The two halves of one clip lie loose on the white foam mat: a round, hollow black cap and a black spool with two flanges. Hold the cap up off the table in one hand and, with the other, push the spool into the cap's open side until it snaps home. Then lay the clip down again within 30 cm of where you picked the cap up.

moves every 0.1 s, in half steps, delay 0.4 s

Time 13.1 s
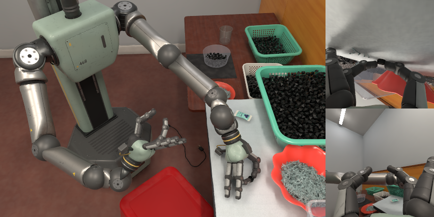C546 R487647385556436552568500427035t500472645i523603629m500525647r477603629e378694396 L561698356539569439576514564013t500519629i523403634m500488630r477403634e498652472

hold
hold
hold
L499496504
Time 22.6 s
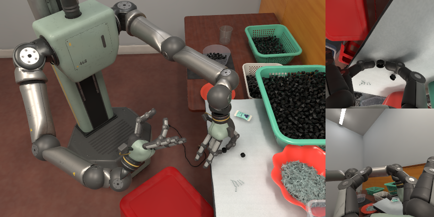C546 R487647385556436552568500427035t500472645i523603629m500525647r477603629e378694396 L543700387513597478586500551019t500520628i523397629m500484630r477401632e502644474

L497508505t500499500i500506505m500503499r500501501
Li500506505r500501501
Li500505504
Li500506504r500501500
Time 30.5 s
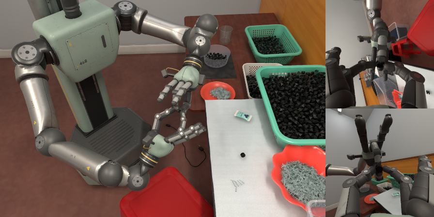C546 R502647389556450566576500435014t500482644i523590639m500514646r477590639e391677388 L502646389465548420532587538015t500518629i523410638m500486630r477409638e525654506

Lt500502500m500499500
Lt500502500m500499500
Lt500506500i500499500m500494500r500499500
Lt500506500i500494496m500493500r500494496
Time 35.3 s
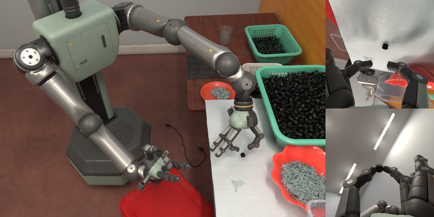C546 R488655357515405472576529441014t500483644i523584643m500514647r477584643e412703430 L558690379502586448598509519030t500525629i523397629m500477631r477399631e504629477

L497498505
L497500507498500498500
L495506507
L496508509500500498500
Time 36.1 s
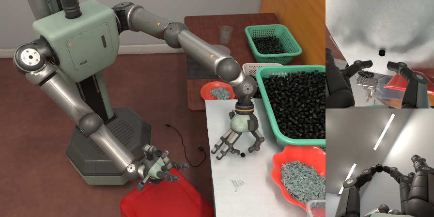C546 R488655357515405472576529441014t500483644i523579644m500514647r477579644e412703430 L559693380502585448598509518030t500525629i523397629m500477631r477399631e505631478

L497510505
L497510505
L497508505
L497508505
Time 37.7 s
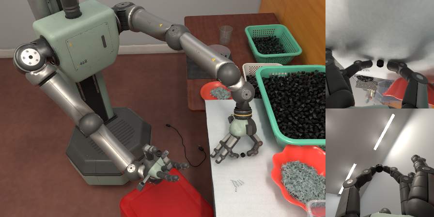C546 R488655357515405472576529441014t500483644i523579644m500514647r477579644e412703430 L559699380502585448598508518030t500525629i523397629m500477631r477399631e506634478

L495502505
Lt500501501
L494504503
L494506503t500500501m500501500r500498498
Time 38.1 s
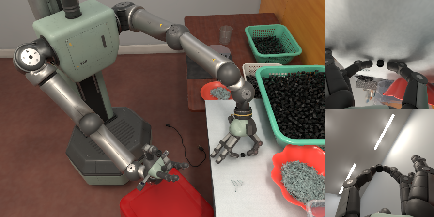C546 R488655357515405472576529441014t500483644i523579644m500514647r477579644e412703430 L559699380502585448598508518030t500525629i523397629m500477631r477399631e506634478

Lt500496501m500505500
hold
Lt500496500m500505500
L493506503t500496500m500505500
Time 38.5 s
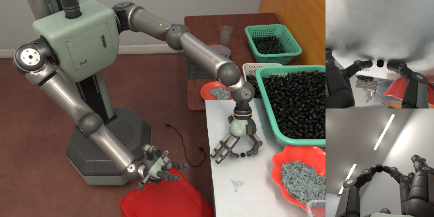C546 R488655357515405472576529441014t500483644i523579644m500514647r477579644e412703430 L559699380503585448598508518030t500524629i523397629m500477631r477399631e506634478

Lm500505500
Lt500497500m500505500
Lt500497500m500505500
Lt500496501m500505500
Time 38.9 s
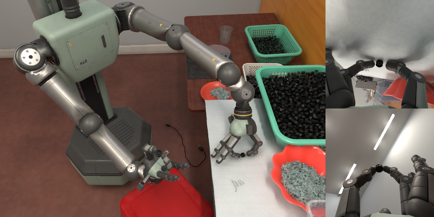C546 R488655357515405472576529441014t500483644i523579644m500514647r477579644e412703430 L559699380503585448598508518021t500521629i523397629m500483631r477400631e507634478

Lm500505500
Lt500496500m500505499
Lt500499499i500501501m500503498r500498498
L493508503i500506505r500501501
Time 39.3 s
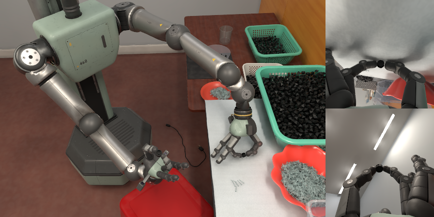C546 R488655357515405472576529441014t500483644i523579644m500514647r477579644e412703430 L559699380503585448598508518013t500519629i523397629m500488631r477400631e507634478

Lr500502502
Li500506505r500503502
Lt500498500i500506505m500503499
L494506503
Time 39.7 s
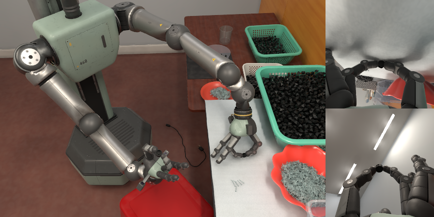C546 R488655357515405472576529441014t500483644i523579644m500514647r477579644e412703430 L559699380503585448598508518011t500518628i523398629m500490631r477400632e507634478

L496498503i500506505r500504503
L496496503i500506505r500505504
L496494503
L493486503t500497499i500506505r500503502
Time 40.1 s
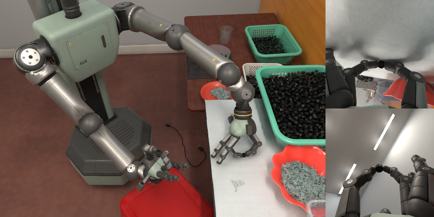C546 R488655357515405472576529441014t500483644i523579644m500514647r477579644e412703430 L559699380502585447598509518011t500519628i523399631m500490631r477403634e507634478

L491476504
L485464505496498499500
L473454505489498498500
L463432507483498495500i500499499
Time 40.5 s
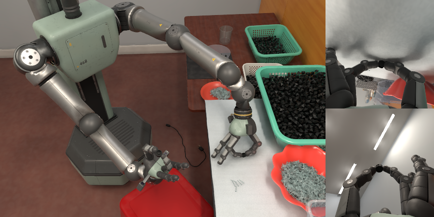C546 R488655357515405472576529441014t500483644i523579644m500514647r477579644e412703430 L558698380502585448598509518010t500518629i523403634m500490631r477408638e507633479

L452414507477496494500
L444400507475496495500
L438398504475498495500t500498499i500502501
L430406495475498495500
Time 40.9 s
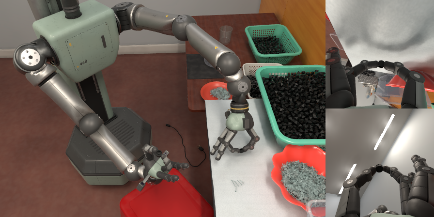C546 R488655357515405472576529441014t500483644i523579644m500514647r477579644e412703430 L554688381505581442598508519010t500518629i523406637m500490631r477409638e517626492

L422418487475498495500e514506528
L412428476475498495500i500502501e506506511
L406440469477496494500
L403444464477496496500
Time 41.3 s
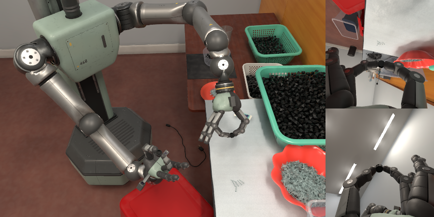C546 R488655357515405472576529441014t500483644i523579644m500514647r477579644e412703430 L541666381510568427598508521010t500518629i523407637m500490631r477409638e526622508

L401444462477498496500
L401444464479498496500
L401442464479498496500e476482460
L404452455481498496500
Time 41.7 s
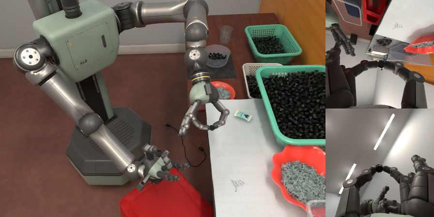C546 R488655357515405472576529441014t500483644i523579644m500514647r477579644e412703429 L524654376514555418597508522010t500518629i523409638m500490631r477409638e526623510

L410464446481498496500
L433486440485498497500
L456510439489498498500
L474520448491500498500
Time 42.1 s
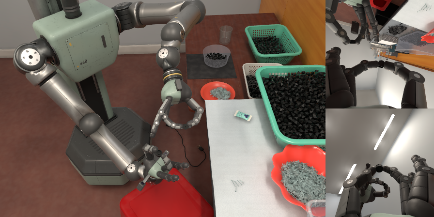C546 R488655357515405472576529441014t500483644i523579644m500514647r477579644e412703430 L501640366517539410597509522010t500518629i523409638m500490631r477409638e521619500

Rt500505498i500499501m500488495r500499501 L485516464
L493506483
L495500495498500500500
hold
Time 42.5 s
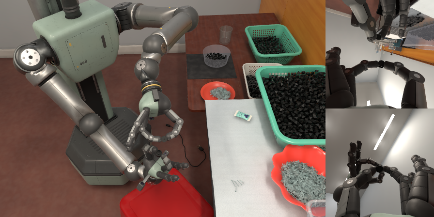C546 R488655357515405472576529441014t500483644i523579644m500514647r477579644e412703430 L490641353519531407597509523010t500518629i523409638m500490631r477409638e513622488

hold
L497508507
L494516509e502500500
L494518509e502502498
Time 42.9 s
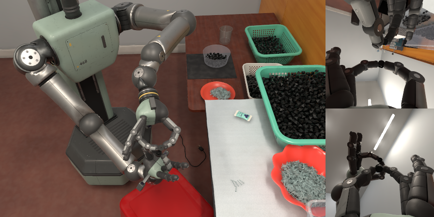C546 R488655357515405472576529441014t500482645i523578645m500514647r477578645e412703430 L489642350519530406597509522010t500518629i523409638m500490631r477409638e512623486

L493516507
L495514507
L497508505
hold
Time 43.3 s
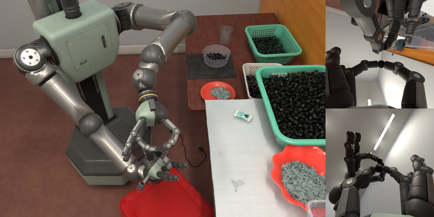C546 R488655357515405472576529441014t500482645i523578645m500514647r477578645e412703430 L488644352519530406597509523010t500518629i523409638m500490631r477409638e513623487

hold
hold
L496506503
L495514505
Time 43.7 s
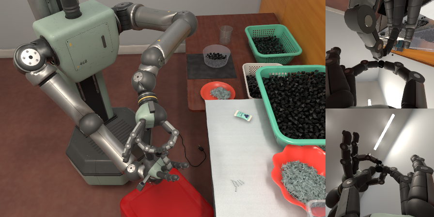C546 R488655357515405472576529441014t500482645i523578645m500514647r477578645e412703430 L487647352519530406597509522010t500518629i523409638m500490631r477409638e513625487

L495516507
L497512507
L497508505
L498504502
L498502502
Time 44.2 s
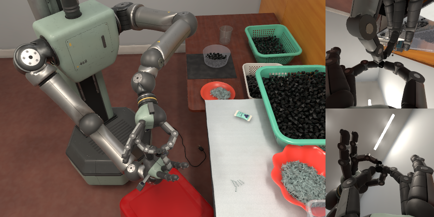C546 R488655357515405472576529441014t500482645i523578645m500514647r477578645e412703430 L487649353519530406597509522010t500518629i523409638m500490631r477409638e514626487

hold
hold
hold
L498500500511500502500
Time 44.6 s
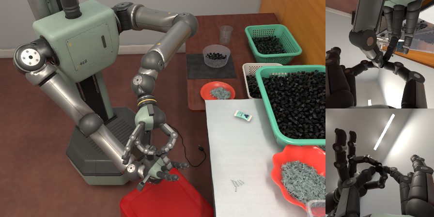C546 R488655357515405472576529441014t500482645i523578645m500513647r477578645e412703430 L487651353519530406597509522010t500518629i523409638m500490631r477409638e514627487

L498500500517502503500
L498500500513502504500
Rm500490496
Lt500499500m500501500
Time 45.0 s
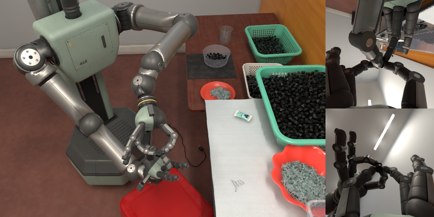C546 R488655357515405472576529441014t500482645i523578645m500513647r477578645e412703430 L487651353519530406597509522010t500518629i523409638m500490631r477409638e514627487

L498498502t500501500m500499500
hold
Lt500502500m500499499
Lt500502500m500499500
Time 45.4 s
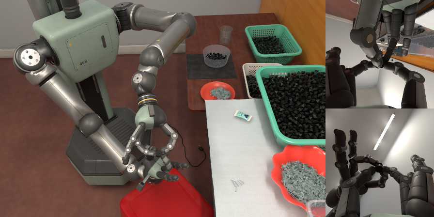C546 R488655357515405472576529441014t500482645i523578645m500513647r477578645e412703430 L487652353517538409597509522010t500518629i523409638m500490631r477409638e512625486

Lt500504500m500497500
Lt500508501i500496498m500492500r500496497
Lt500512501i500492495m500488500r500493495
Lt500513502i500491494m500489500r500491493
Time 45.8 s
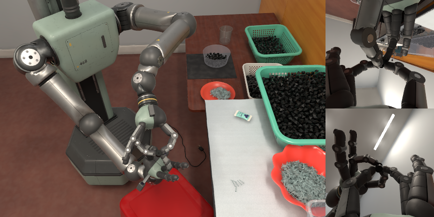C546 R488655357515405472576529441014t500482645i523578645m500513647r477578645e412703430 L487652353517538409597509522013t500519629i523409638m500489631r477409638e512625486

Lt500512501i500494495r500493494
Lt500503500i500496496r500495496
Lt500497499i500496496
Lt500494499
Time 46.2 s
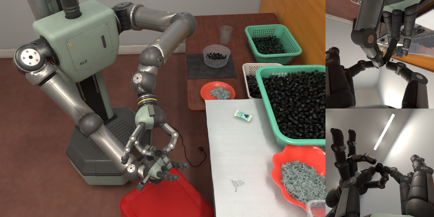C546 R488655357515405472576529441014t500482645i523578645m500513647r477578645e412703430 L487652353517538409597509522028t500526629i523403634m500480631r477404635e512625486

Lt500494500
hold
hold
Lr500500499
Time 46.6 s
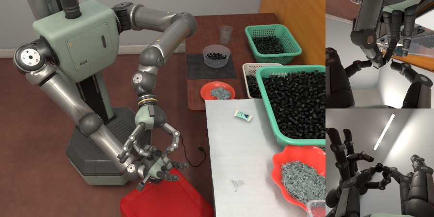C546 R488655357515405472576529441014t500482645i523578645m500513647r477578645e412703430 L487652353517538409597509522039t500532629i523401633m500475631r477398630e512625486

hold
Lr500499499
hold
L499498504498498502500
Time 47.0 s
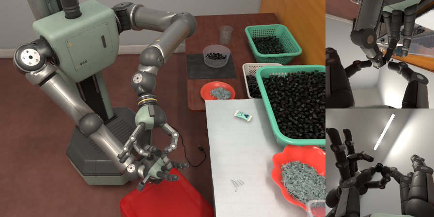C546 R488655357515405472576529441014t500482645i523578645m500513647r477578645e412703430 L487652353517538409597509522034t500527629i523401632m500475631r477398630e512625486

R497496505498500498500 L500496512494494522500
R496494509495500497500 L500496520488490545500
R497492515493500495500 L499496529481486569500e533554532
R494490520488500492500 L494494530475484582500
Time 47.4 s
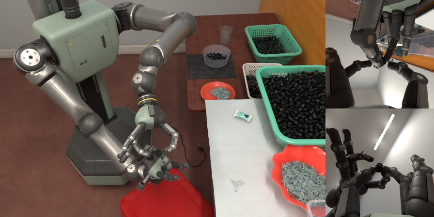C546 R488655357515405472576529441014t500482645i523578645m500513647r477578645e412703430 L487652353517538409597510523033t500526629i523401632m500475631r477397629e512626486

R490488522486500490500 L489494529470484589500
R488488525484500489500 L486496525468488588500
R489486527484500489500 L488496521468492586500e511598537
R489486527484500489500 L489494516467494582500e502592532
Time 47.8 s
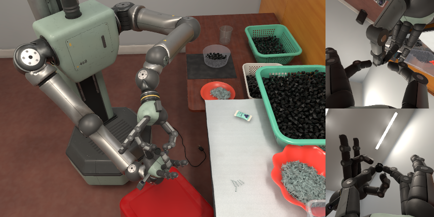C546 R487654359511403477577523440014t500482645i523578645m500513647r477578645e412702427 L486651358510533406579555528033t500526629i523401632m500475631r477397629e519636492

R490486524484500491500 L488496512471496563500
R492490520486500492500 L490498510478500543500
R493490516491500494500 L493500507483500528500
R496492511495500495500 L495502505489500516500
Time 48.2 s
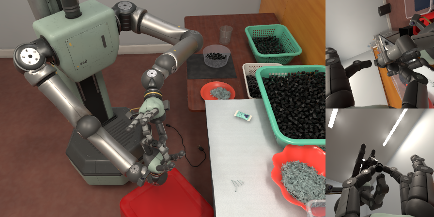C546 R485651365504401489578510438014t500482645i523578645m500513647r477578645e411699422 L484649363501514401525596514033t500526629i523401632m500475631r477397629e522657500

R497496507
L496500501498500502500
hold
hold
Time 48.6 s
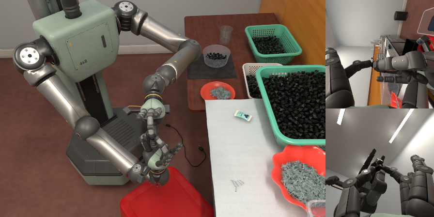C546 R484650368500400496578502438014t500482645i523578645m500513647r477578645e411697420 L482650364500503400502600503033t500526629i523401632m500475631r477397629e520666502

L501498504
L501496506
L499498506
L499498504
hold
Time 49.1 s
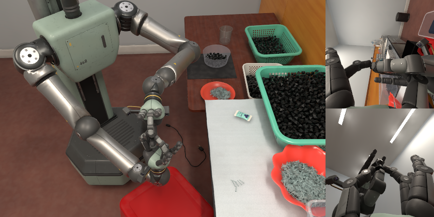C546 R484650368499400496578501437014t500482645i523578645m500513647r477578645e412697419 L482650364500502400499600502033t500526629i523401632m500475631r477397629e520668503

L498496502
L498494502
L499490504
L499490504
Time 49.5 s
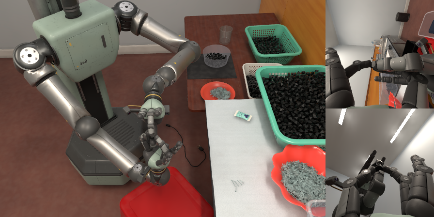C546 R484650368499400496578501437014t500482645i523578645m500513647r477578645e412697419 L482650365500502400499600502033t500526629i523401632m500475631r477397629e520668503

L499492504
L498494502
hold
hold
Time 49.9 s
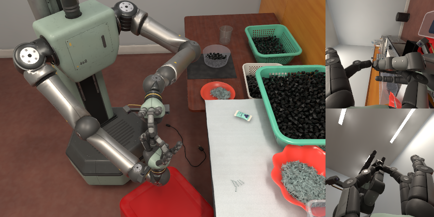C546 R484650368499400496578501437014t500482645i523578645m500513647r477578645e412697419 L482648365500502400499600502033t500526629i523401632m500475631r477397629e521667504

Rt500507498m500491497
Lt500499500i500496497m500502500
L498498500t500500499m500502499
L498498498t500498499i500499499m500504498r500503503
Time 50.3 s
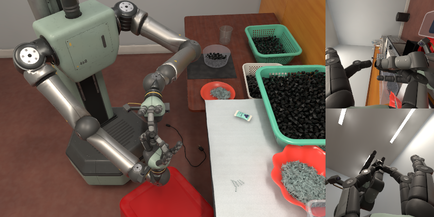C546 R484650368499400496578501437014t500482645i523578645m500513647r477578645e412697419 L483648366500502400499600502033t500526629i523401632m500475631r477397629e521667504

Lt500499500i500499499m500502500r500501500
Lt500496500i500499499m500504500
Lm500504501r500499499
Lt500496500m500505500
